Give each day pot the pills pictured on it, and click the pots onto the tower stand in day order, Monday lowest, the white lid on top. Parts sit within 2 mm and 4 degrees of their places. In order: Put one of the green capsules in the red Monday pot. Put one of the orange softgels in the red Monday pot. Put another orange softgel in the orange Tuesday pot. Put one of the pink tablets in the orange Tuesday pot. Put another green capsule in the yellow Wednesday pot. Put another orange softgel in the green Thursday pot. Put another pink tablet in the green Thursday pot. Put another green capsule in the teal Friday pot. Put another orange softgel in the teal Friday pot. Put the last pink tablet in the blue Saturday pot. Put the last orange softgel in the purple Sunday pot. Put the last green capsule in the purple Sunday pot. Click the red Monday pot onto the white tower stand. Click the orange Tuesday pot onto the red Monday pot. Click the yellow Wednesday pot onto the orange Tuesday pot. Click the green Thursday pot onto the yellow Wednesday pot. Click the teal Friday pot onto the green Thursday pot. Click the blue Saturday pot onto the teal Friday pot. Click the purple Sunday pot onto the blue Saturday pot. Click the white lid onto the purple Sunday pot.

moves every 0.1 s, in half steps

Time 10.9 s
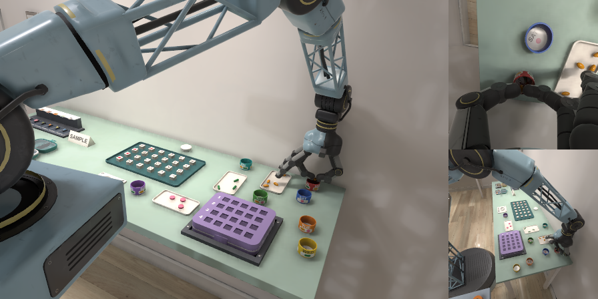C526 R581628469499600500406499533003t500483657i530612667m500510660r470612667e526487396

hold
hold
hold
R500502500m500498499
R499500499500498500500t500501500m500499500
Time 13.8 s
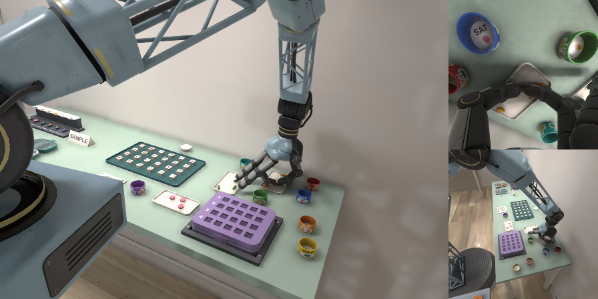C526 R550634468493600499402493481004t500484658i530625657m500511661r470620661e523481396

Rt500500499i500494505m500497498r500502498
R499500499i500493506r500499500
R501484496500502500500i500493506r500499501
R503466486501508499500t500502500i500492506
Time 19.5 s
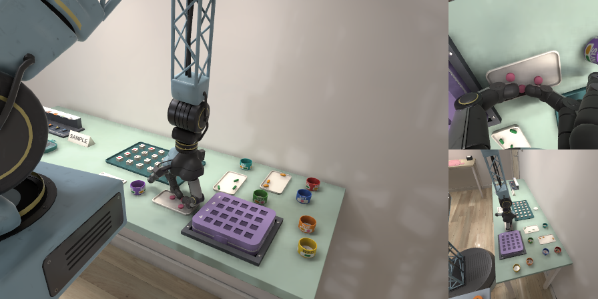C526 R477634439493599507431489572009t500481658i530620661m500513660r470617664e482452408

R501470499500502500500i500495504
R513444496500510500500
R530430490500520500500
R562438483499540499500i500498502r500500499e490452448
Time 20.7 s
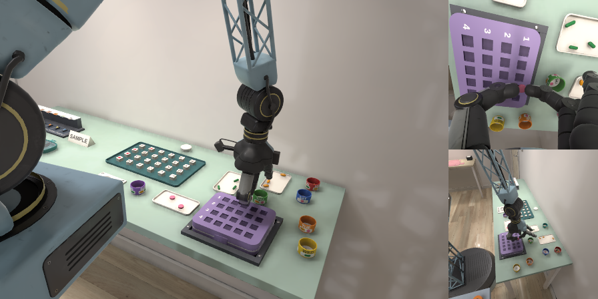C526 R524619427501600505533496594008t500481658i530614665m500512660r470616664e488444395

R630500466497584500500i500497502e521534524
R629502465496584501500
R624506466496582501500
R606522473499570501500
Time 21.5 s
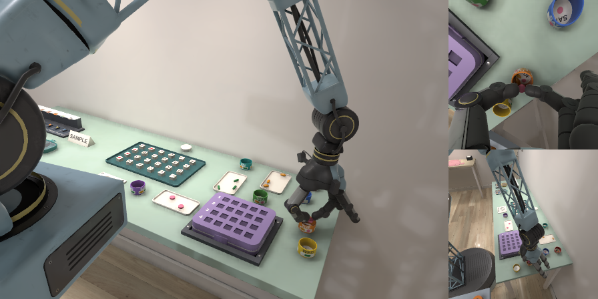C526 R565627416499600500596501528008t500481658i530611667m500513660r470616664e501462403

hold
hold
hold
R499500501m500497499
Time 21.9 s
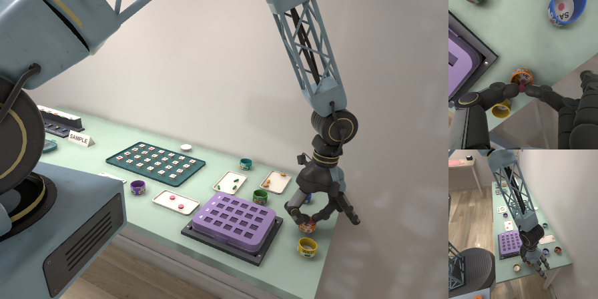C526 R565628415500600500596500529008t500481658i530611667m500513660r470616664e502463404

Rt500501500m500499500
R497492503501502499500t500499500m500501500
R490480507501504499500
R473462524501514499500t500498500m500502500
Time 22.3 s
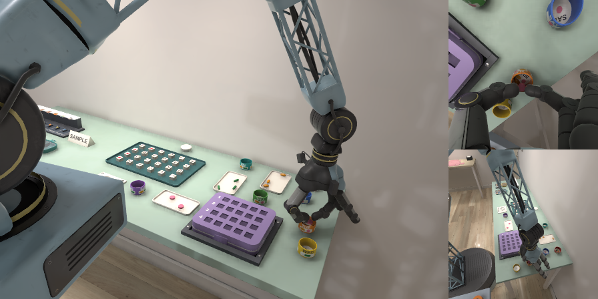C526 R564627416500600500596500527009t500481658i530611667m500513660r470616664e500461403

R452450542500524497500t500496500i500506496m500506500r500503497
R432450562500534494500t500494500i500509493m500509500r500506495
R421460571500540494500t500494500i500510492m500509500r500505496e409466531
R418474573500542494500t500496500i500508494r500508493e425472521
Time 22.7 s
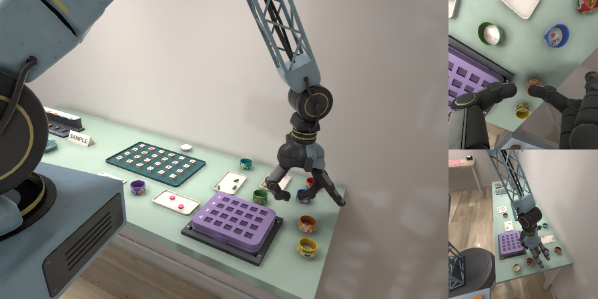C526 R554618425503600501599497510020t500477658i530617663m500519660r470618663e484454409

R419488572500542494500i500506496e436480518
R418500573499542493500e436494527
R418514576499542493500i500501499r500504496
R418522576499542493500
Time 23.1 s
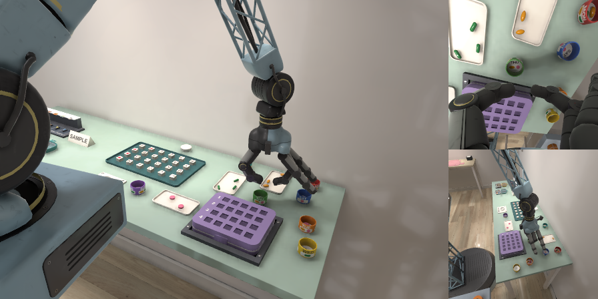C526 R536617442508600498597491476027t500474658i530624658m500524660r470622660e470452415

R418534576497542494500t500501500r500504496
R417544578497542494500r500505496
R429544565499536496500
R449530545499526496500r500503497
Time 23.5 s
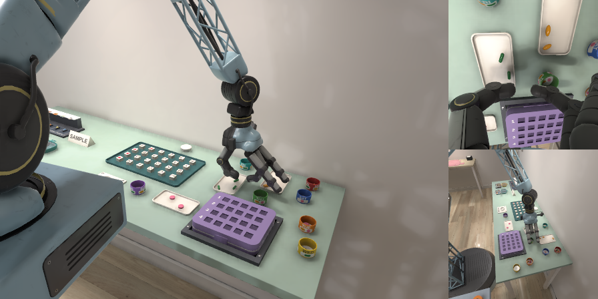C526 R520625457511599493585487450026t500474658i530624657m500524660r470624657e450463429

R473514524500514497500
hold
hold
hold
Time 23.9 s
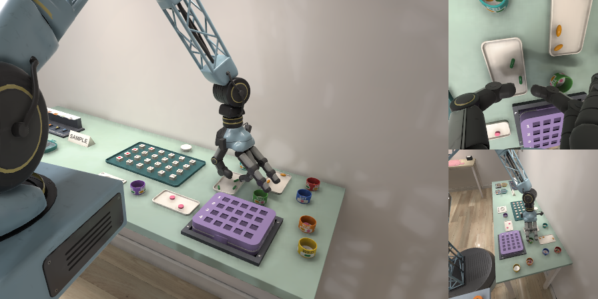C526 R516626460512599492582486444026t500474658i530624657m500524660r470625657e446466431

R500502500m500499500
R500512500t500504500m500496500
R500524500t500505500m500494500
R500534500
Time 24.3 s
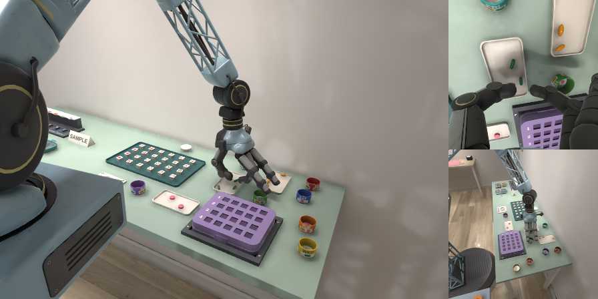C526 R516629460512599493582486445021t500477658i530624657m500521660r470625657e447467432

R501534501t500504500m500494500
R501526499t500503500m500494500
R500514500t500503500m500494500
Rt500504500m500494500
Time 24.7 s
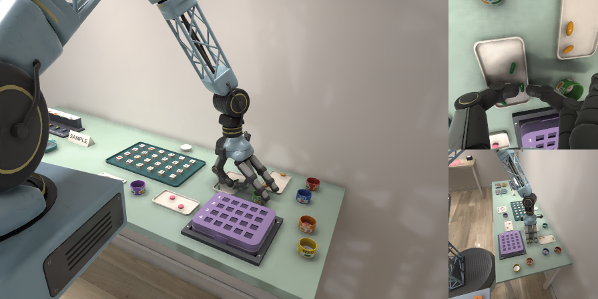C526 R516634460512599492582486445010t500481658i530624657m500514660r470625657e448471434

Rt500504500m500495500
R500502500t500504500m500495500
Rt500505499m500496500
Rt500505499
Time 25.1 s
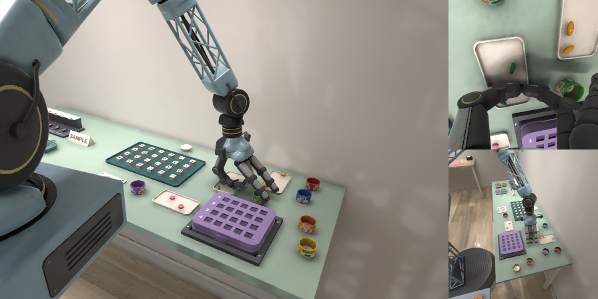C526 R516634460512599493582486445001t500484659i530624657m500509660r470625657e448471434

Rt500501499m500499500r500499501
Rt500501498i500496503m500497498r500495504
Ri500493506r500493506
R500500500t500502498i500493506m500496498r500493506
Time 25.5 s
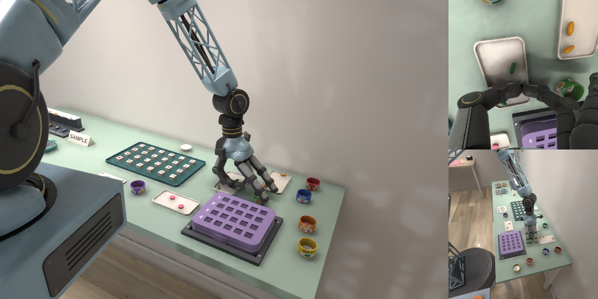C526 R516634460512599493582486445000t500484658i530621660m500508659r470621660e448471434

R500494500i500492506m500497499r500493505
R501482499r500493505
R508464489500502500500
R517450475500504503500i500497502r500496503
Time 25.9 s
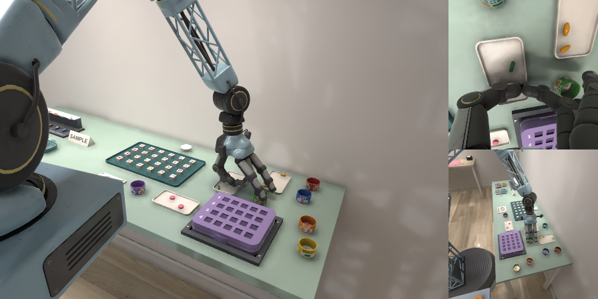C526 R517631459512599493582486444000t500484658i530613666m500508660r470613666e448469433

R535446445501508504500
R552450419501510504500
R565464398503512506500
R571478390503512506500
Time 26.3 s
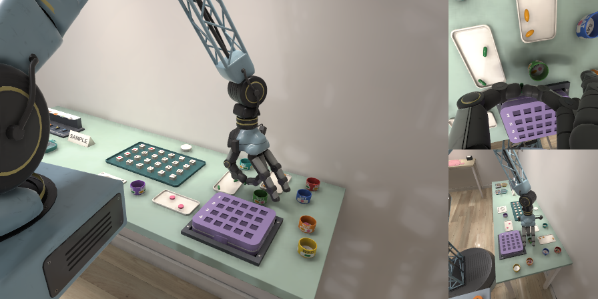C526 R526621445509599493578489439000t500484658i530612667m500508660r470611668e457458424

R575490385506512506500
R575496386506512506500
R572498385504514504500
R572500386503514506500
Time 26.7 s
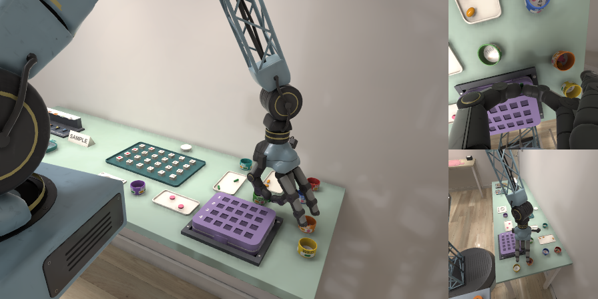C526 R541620422504600497573494432000t500484658i530611667m500508660r470611668e477453412

R572508388503512506500
R571518390504512504500
R560530407504510504500
R547534428503508503500
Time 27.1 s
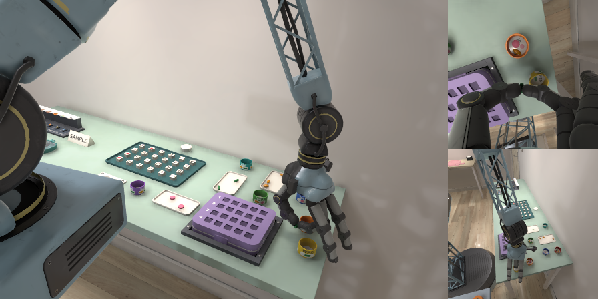C526 R555623400501600499567499426000t500484658i530611667m500508660r470611668e496453399

R527530459501506501500
R513520482
R501510496
hold
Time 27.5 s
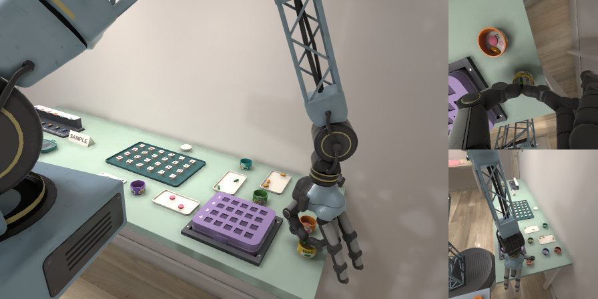C526 R558628395500600500565500424000t500484658i530611667m500508660r470611668e503456396

hold
hold
Rt500502500
Rt500501500m500499500
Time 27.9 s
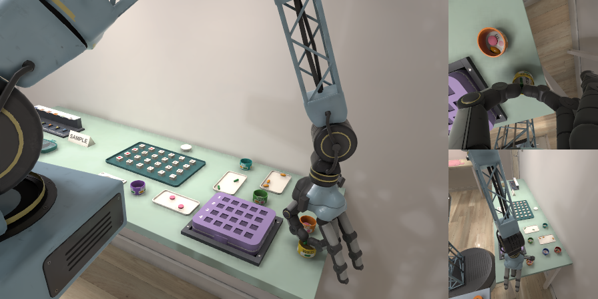C526 R558628395500600500565500424000t500484658i530611667m500508660r470611668e503456396

R499492504t500499500m500501500
R496480513500502500500
R490462541500506500500t500498500m500502500
R482448572500510500500t500496500i500505496m500506500r500506496
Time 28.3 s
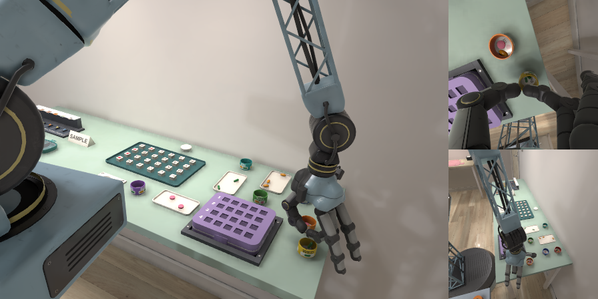C526 R558624398500600500564500423002t500484658i530611667m500509660r470611668e499454398

R476446606500512500500t500493500i500509493m500509500r500510493
R469454624500514500500t500491499i500510492m500512500r500511492
R469474636500516500500t500491500i500508494m500510500r500508494
R467492640500518500500t500495500i500505496m500507500r500504496e425534575
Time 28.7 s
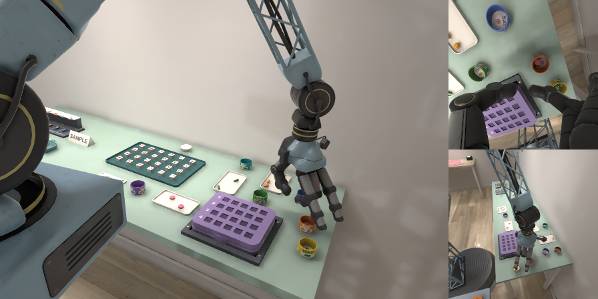C526 R551615425500600500554500416023t500475658i530622659m500521660r470622659e483453409

R466512641500518500500t500499500i500503498
R467528640500518500500i500502499r500503497
R469542636500518500500r500503497
R472550624501516499500r500503497
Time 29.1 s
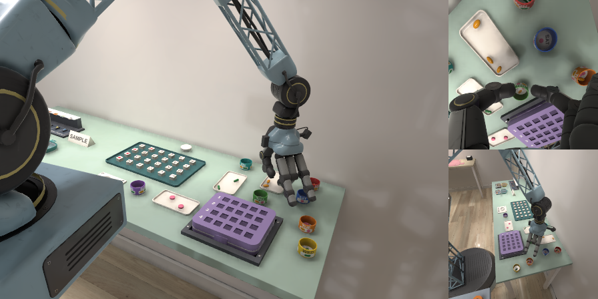C526 R545621453500600499543499410026t500474658i530624658m500524660r470620661e471465425

R477542596503510500500r500503497
R486528562503506500500i500502498r500503497
R494512528503504500500r500503497
Rr500503497
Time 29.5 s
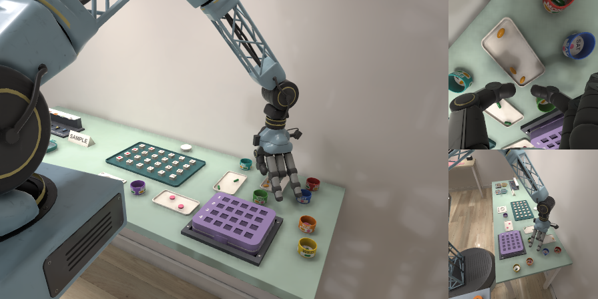C526 R542626465500600500539500408026t500474658i530623659m500524660r470617663e467475431

R500500500r500503497
hold
Rr500505496
hold
